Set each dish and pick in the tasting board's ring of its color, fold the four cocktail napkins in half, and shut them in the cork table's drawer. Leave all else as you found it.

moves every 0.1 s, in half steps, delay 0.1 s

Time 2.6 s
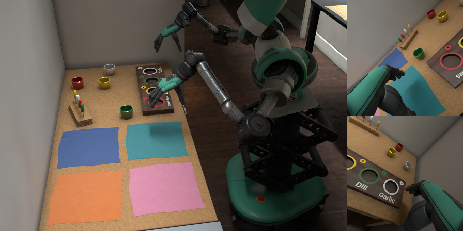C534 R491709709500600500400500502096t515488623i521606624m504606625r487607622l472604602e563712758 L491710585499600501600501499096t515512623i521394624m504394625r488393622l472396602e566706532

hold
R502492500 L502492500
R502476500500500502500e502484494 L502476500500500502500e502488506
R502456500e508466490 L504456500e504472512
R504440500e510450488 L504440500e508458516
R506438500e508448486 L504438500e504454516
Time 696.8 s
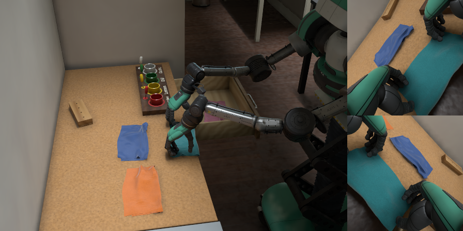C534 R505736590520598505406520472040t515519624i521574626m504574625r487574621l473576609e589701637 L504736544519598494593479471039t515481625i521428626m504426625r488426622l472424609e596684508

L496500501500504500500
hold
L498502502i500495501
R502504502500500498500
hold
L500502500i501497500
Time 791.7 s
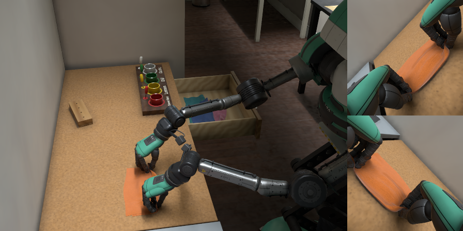C534 R473737517496600498407496464000t514536626i517549625m505548625r488547622l473549610e570692569 L481737477495600501599505487000t516464625i522451625m504451626r487453622l472451609e588697450

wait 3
R498504502 L498506496
R500498502 L498498496
R500484502 L500486496500498498500
R502470502 L500470496500498498500
R506458501 L504460498
R510456501502502502500 L504456500498500502500
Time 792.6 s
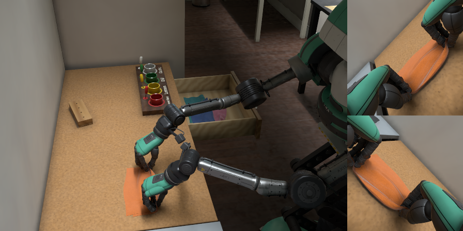C534 R473734517497600499407496464000t513536626i517549625m505548625r488547622l473549610e569692570 L481735477497600501599503488000t515463625i522450626m504452626r487453622l472451609e588697449

R512456501502502504500 L506458501
R512458501502500504500 L506458501498500504500
R514460502500500504500 L508460501500500504500
R516460502500500504500 L512460501500500504500
R522462503500500504500 L516462502500500504500
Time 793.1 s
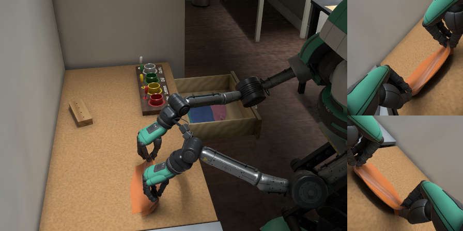C534 R475723517493600499407493465000t513536626i517549625m505548625r488547622l473549610e570693574 L482724477494600499599506488000t515463625i522450626m504452626r487453622l472451609e587696447

R524464503500498504500 L520464502498500504500
R530468504499500506500 L524466503499500506500
R532472504499500506500 L528468503499500506500
R534474504499500506500 L532472502499500506500
R536474502500500504500 L532472504499502506500
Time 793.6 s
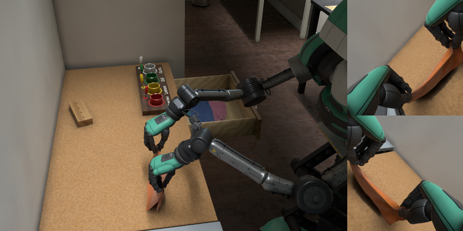C534 R482715518488599499407489465000t513536626i517549625m505548625r488547622l473549610e572696579 L487715477489599499599510488000t515463625i522450626m504452626r487453622l472451609e590698444

R536474504500500504500 L532474504499500506500
R534476504500500504500 L530476506500500504500
R528480503500500504500 L528478503500500504500
R524484503500500504500 L522482503
R516488502 L516488502
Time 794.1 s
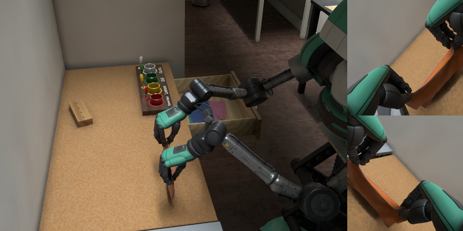C534 R490709519484599498408484465000t513536626i517549625m505548626r488547622l473549610e574699584 L494708478484599498598515488000t515463625i522450626m504452626r487453622l472451609e594701440

R510492501 L508492501500500500500
R504496500 L504496500
hold
hold
hold
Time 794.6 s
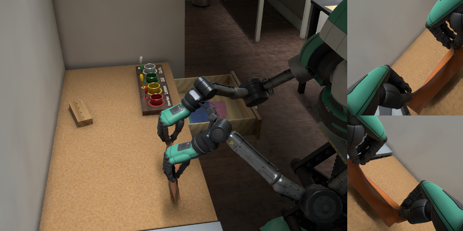C534 R492707519483599498408483465000t513536626i517549625m505548626r488547622l473549610e575700585 L497707478484599498598516488000t515463625i522450626m504452626r487453622l472451609e595701439

hold
hold
hold
R502504500500500502500 L502504500500500502500
R502508500500500504500 L502508502499500506500
R504516500499500508500 L504518500497500510500
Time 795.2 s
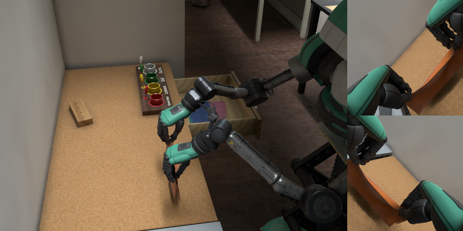C534 R492707519483598498408483465000t513536626i517549625m505548626r488547622l473549610e575700585 L497707478484599498598516488000t515463625i522450626m504452626r487453622l472451609e595701439

R504522500499500512500 L504524500497500512500
R506530501498500514500 L506528501499502512500
R510530501498498514500 L508530503498502514500
R516532502498498514500e525522525 L514532504498500514500
R520532502498500514500e529522526 L520532502498500514500
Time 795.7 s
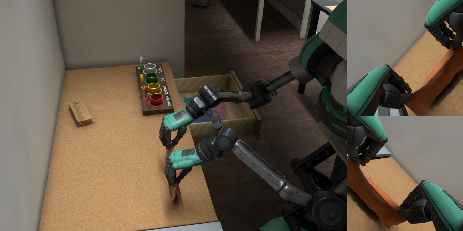C534 R493713520473596497410474465000t513536626i517549625m505548626r488547622l473549610e580705588 L497713479474597497596525487000t515463625i522450626m504452626r487453622l472451609e601706437

R524532501499500512500 L524532503499500512500
R528530501499500510500 L528530503499500512500
R532530504499500510500 L532530504499500510500
R534526506499500510500 L534528504499500510500
R536524504499500510500 L534526504499500510500
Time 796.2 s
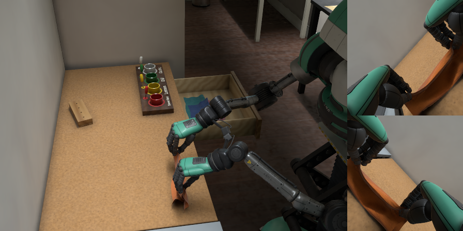C534 R498721520464593496413465465000t513536626i517549625m505548626r488547622l473549610e588711594 L503720480464593495593535487000t515463625i522450626m504452626r487453622l472451609e611712435

R536522504499500510500 L536526504499500510500e542514485
R536524504499500508500 L536524504499500508500
R536524504499500508500 L536522504499500508500
R536524504499500508500 L536522504499500508500
R538522504499500510500 L536522504499500510500
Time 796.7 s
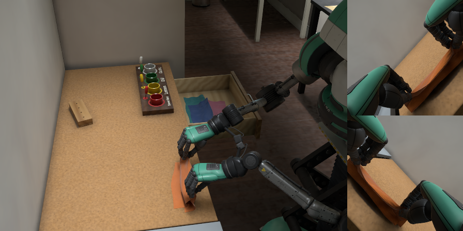C534 R507726521456590495416457465000t513536626i517549625m505548626r488547622l473549610e597716599 L512726481456590495589543486000t515463625i522450626m504452626r487453622l472451609e622716432

R538520502499500512500 L536524504499500512500
R536522504499500512500 L536522504498500514500
R532520504499500512500 L534520504498500514500
R530518504498500514500 L532520502498500514500
R528518503498500514500 L528518503498500514500
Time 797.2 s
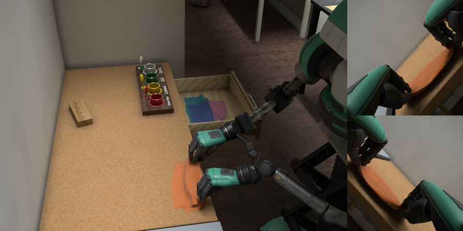C534 R515732522448585494421449466000t513536626i517549625m505548626r488547622l473549610e607719603 L520732482447585494584552486000t515463625i522450626m504452626r487453622l472451609e634720431

R526516503498500514500 L526516503498500514500
R524514503496500514500e533506512 L524514503498500514500
R524514503498500514500 L524514503498500514500
R520512502499500512500 L520512502499500512500
R516508500499500510500 L514508502499500508500
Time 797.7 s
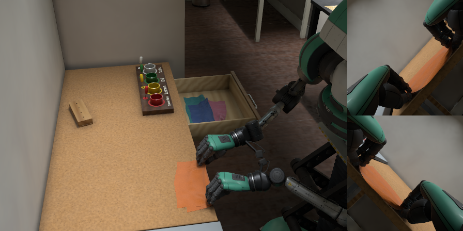C534 R521735523438578493428439467000t513536626i517549625m505548626r488547622l473549610e616721606 L526736482437578493578561485000t515462625i522450626m504452626r487453622l472451609e645722433

R510504501 L510508501499500506500
R506504501500500504500 L506506501
hold
hold
hold
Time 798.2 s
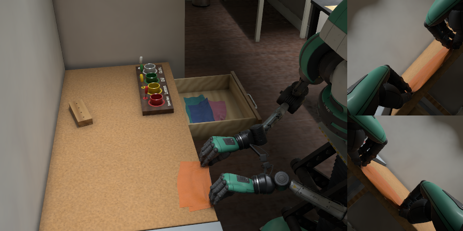C534 R524737523433574492431435467000t513537626i517549625m505548626r488547622l473549610e621722606 L529736482433574492574565484000t515462625i522450626m504452626r487453622l472451609e650723435

R500498500t503522492i503489496m500496498r499502500l499502500 L502502500t502481492i498509496m501504497r500498500l499498501
R502498500t502507497i503502500m499508500r499508500l496511501 L504500500t501496497i500494501m500492500r500492500l498490501
R504496500t501489499i502520502m499519500r499526502l498521501 L506500501t500512500i500483501m500481501r498474502l499478501
R506498501500500498500t500482499i500522501m500521500r500527501l500524500 L506498501t500519500i500481500m500477501r499475500l500479500
R506496501t501480500i500523499m500515500r501518500l502516499 Lt499521501i500483499m500484499r500481500l502483499
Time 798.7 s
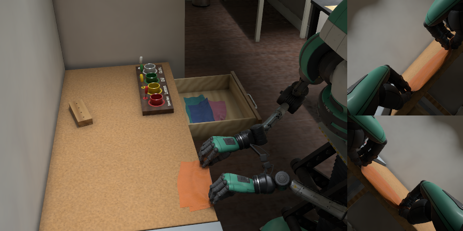C534 R524736523433574492431435467001t515538624i520553626m504555626r487556622l470559611e621722606 L529737483434574492575565484001t516461623i521444626m504445626r487444622l471442610e650723435

Rt500489500i501512498m500510500r501507498l502508499 L504496500500500498500t500511500i500489499m500490499l502491499
R504498500l501504499 L504496500t500504500l501495499
R504498500500500498500i500501500 L504496500
R506496501 L504498500
R506496501 L506498501500500498500
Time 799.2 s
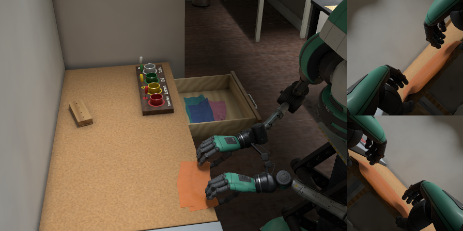C534 R525736523434575492431436467040t515519624i521575625m504574626r488575621l472576609e621722607 L530736483434575492575564484039t515481624i521426626m504426625r487425622l472424609e651723434

R506498501500500498500i500499500 L506496501500500496500
R506496501501500494500 L508496503501500494500
R510492501501500488500 L510492501501500490500
R514486502502500484500 L514488502502500484500
R512484503502500482500 L512482501500500482500e475488477
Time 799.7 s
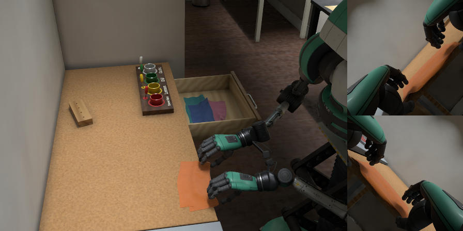C534 R528735524439579493427440467040t515519624i521574626m504574626r488575621l472577609e620721608 L532735483439579493579560485040t515481624i521426626m504426625r487425622l472424609e649722432

R508482503502500482500 L508482503500500480500
R502482500502500480500 L502482500502500480500
R498482500502500480500 L500482500502500480500
R496480500502500480500 L496480500502500480500
R494478499504500480500 L496478500502500480500
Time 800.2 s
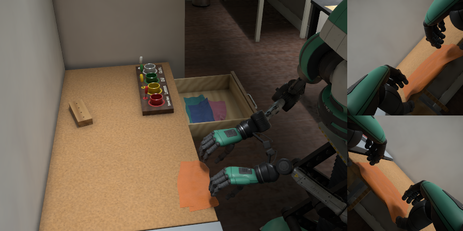C534 R529731524451587494419452466040t515519624i521574626m504574626r488575621l472577609e615720607 L534732483451587494587548486040t515481624i521426626m504426625r487425622l472424609e643720429

R492478499504500480500 L492478499502500480500
R490480499502500480500 L490480499502500480500
R486484500502500480500 L486484498502500480500
R482486500502500480500 L484486498502500480500
R480490500500498480500 L480488498504502480500
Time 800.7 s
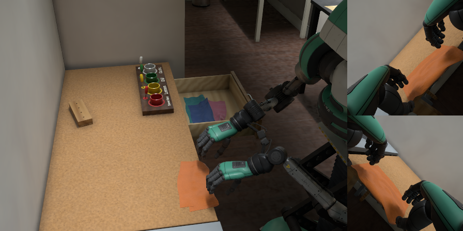C534 R528727524467594496412468465040t515519624i521574626m504574626r488575621l472577609e606719603 L533727483467594496594532487040t515481624i521426626m504426625r487425622l472424609e633719429

R478492499500498482500 L478490497504502480500
R474492501502498482500 L476492495504500482500
R474492499502498480500 L474492497502500482500
R474492501502500480500 L474492497502502480500
R474494499500500480500 L474492497504502480500
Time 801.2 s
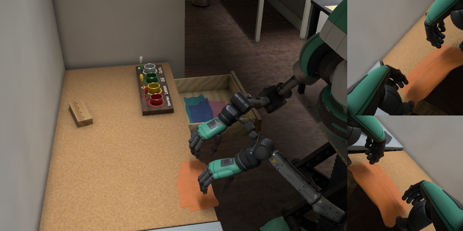C534 R523725524483599497408484463040t515519624i521574626m504574626r488575621l472577609e597716598 L528725482483599499598517487040t515481624i521426626m504426625r487425622l472424609e622717432

R470496498502500482500 L470496496502500482500
R466498498504500482500 L466498496500500482500
R464500500506500483500 L464498496498500482500
R462500500506500483500 L464500496498500482500
R466502500506500487500 L468502498498500484500
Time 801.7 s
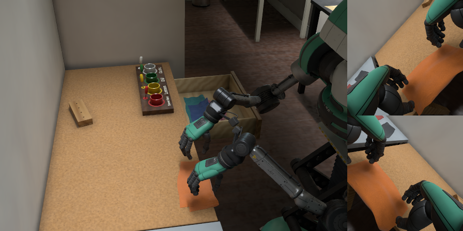C534 R515725524502600500407502463040t515519624i521574626m504574626r488575621l472577609e586711590 L520725481502600500599498486040t515481624i521426626m504426625r487425622l472424609e607712438

R474502499505500489500 L474502499497500488500
R484502500505500493500 L482500498499500492500
R490498499502500496500 L490500499
L496500498
L498498500500500500500
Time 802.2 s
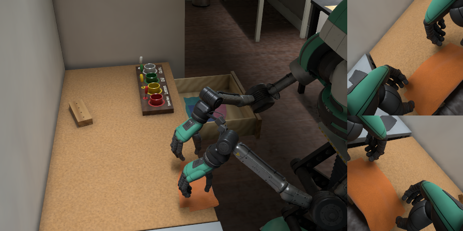C534 R510725524510599504408510463040t515519624i521574626m504574626r488575621l472577609e582708586 L515725481510599499598490486040t515481624i521426626m504426625r487425622l472424609e602709440

hold
hold
L502500500
R500502500 L502502500
R502506500500500498500 L502506500498502500500
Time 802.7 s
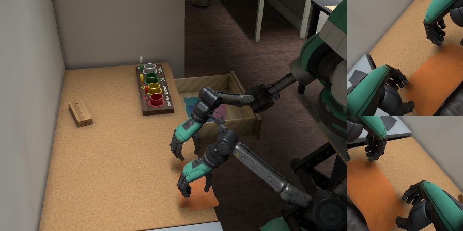C534 R510725524509599504408510463040t515519624i521574626m504574626r488575621l472577609e582708586 L515725481510599499598489486040t515481624i521426626m504426625r487425622l472424609e602709440

R504514500 L502514502498504498500
R508524501502502496500 L502524502498504496500
R510530503502504496500e507506507 L504530502500504496500
R512532501502504496500 L504532502500506496500
R510528501500504496500 L504530502500506496500
